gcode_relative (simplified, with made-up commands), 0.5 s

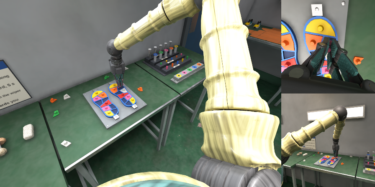R 775 -306 930, -1 0 -100, -22 -98 0, 7. Base. Camera 120 -45 1481, 61 -39 -69, -54 -84 0

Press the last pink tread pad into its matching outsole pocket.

G91 G1 X0.8 Y-1.0 Z-23.1 A-0.2 B-0.4 C0.7 S0.0
